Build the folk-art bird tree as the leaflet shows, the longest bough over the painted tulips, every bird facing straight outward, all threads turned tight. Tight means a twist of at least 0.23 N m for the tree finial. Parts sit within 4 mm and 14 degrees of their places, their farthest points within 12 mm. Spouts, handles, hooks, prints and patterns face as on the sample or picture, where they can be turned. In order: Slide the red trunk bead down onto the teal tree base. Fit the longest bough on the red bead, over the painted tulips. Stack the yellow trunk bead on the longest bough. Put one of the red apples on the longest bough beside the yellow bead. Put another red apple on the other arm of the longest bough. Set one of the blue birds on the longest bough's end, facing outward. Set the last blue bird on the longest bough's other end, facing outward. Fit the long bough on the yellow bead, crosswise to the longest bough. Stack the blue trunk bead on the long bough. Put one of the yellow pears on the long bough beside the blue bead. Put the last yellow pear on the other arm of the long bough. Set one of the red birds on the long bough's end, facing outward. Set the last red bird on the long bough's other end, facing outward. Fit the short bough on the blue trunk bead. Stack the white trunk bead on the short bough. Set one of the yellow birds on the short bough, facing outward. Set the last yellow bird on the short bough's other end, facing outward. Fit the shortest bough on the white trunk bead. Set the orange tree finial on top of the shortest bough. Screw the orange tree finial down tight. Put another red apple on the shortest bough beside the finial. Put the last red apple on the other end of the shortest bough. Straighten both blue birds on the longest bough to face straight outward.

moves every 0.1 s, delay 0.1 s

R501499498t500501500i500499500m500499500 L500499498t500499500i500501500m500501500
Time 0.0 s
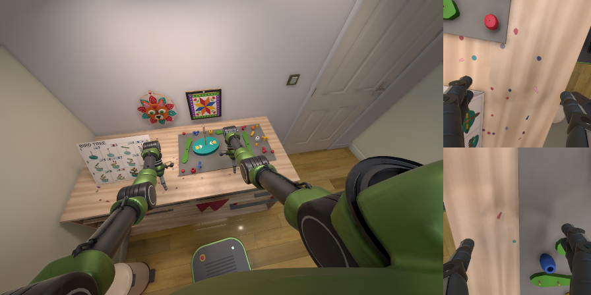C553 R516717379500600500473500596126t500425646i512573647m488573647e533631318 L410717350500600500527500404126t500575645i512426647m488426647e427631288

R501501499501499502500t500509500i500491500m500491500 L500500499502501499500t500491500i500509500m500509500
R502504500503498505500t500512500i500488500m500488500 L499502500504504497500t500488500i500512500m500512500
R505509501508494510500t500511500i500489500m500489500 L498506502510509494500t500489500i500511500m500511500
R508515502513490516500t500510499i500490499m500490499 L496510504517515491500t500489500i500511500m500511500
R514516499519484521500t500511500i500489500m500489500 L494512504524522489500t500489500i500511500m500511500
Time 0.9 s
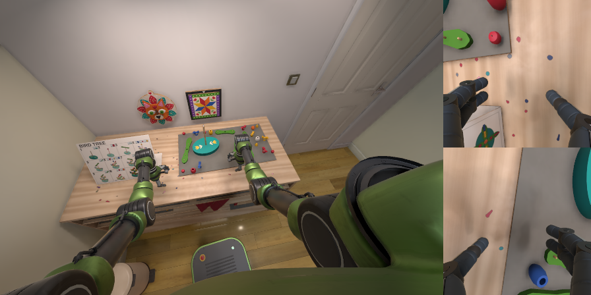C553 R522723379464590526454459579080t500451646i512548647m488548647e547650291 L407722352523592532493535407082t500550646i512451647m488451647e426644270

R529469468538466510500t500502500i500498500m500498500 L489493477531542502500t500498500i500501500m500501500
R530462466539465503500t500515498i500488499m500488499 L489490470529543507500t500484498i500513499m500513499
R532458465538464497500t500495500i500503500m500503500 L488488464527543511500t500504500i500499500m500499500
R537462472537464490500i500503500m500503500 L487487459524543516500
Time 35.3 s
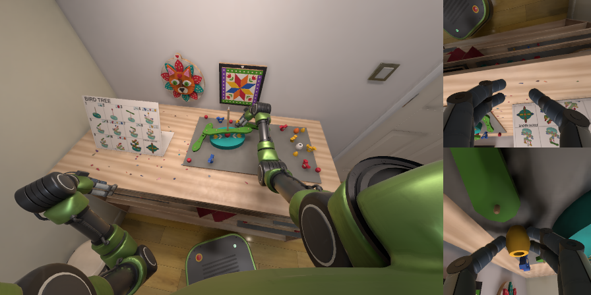C553 R528670427448584516467497406028t500477645i512522647m488522647e551635316 L386641304514594532409500541035t500526646i512475646m488475646e431656239

Rt500507498
Ri500494498
hold
hold
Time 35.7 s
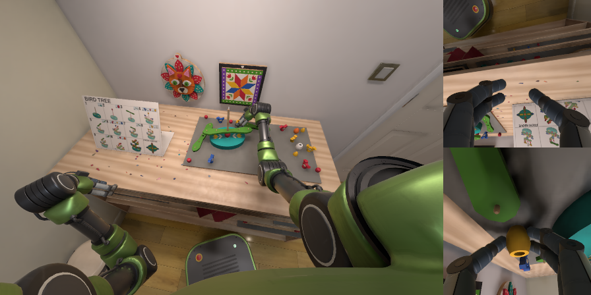C553 R528670427448584516467497406028t500477645i512522647m488522647e551635316 L386641304514594532409500541035t500526646i512475646m488475646e431656239

R500496499
R500490499
R500477499
R499462497
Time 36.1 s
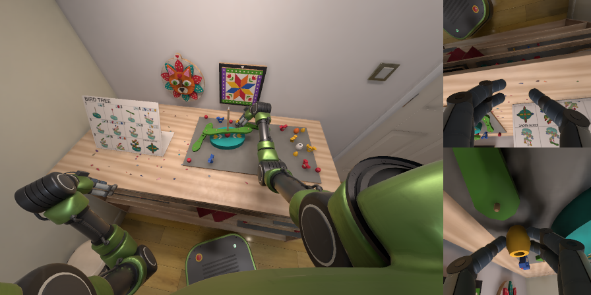C553 R528668427448584516467497406028t500477645i512522647m488522647e551635316 L386641304514594532409500541035t500526646i512475646m488475646e431656239

R496443492
R493428486
R489419481
R487415477499499500500
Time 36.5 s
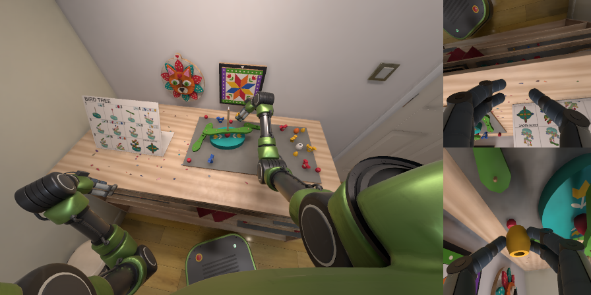C553 R525644423448584516467498406028t500477645i512522647m488522647e550633318 L386641304514594532409500541035t500526646i512475646m488475646e431656239

R486414476
R486414475
R484416472498500499500
R481421468
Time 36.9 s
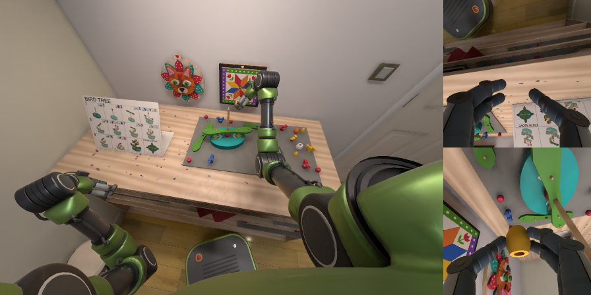C553 R522620416448584516467497406028t500477645i512522647m488522647e548627324 L386641304514594531409500541035t500526646i512475646m488475646e431656239

R475436457
R470455449
R471478450
R477496460
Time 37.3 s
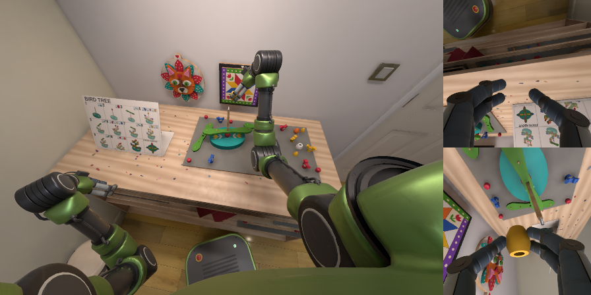C553 R512603400449585515467497406028t500477645i512522647m488522647e542625326 L386641304514594532409500541035t500526646i512475646m488475646e431656239

R486506475
R493509487
hold
hold
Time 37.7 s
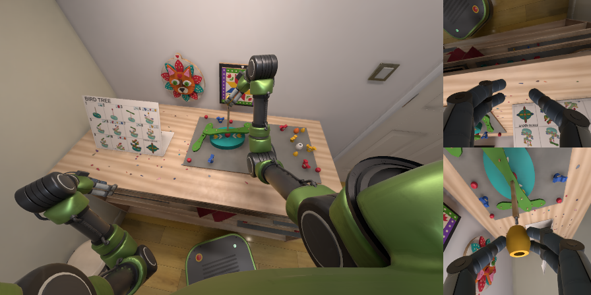C553 R509605396449585515467496406028t500477645i512522647m488522647e540628322 L386641304514594531409500541035t500526646i512475646m488475646e431656239

hold
hold
R500502499
R500504499
R500507499
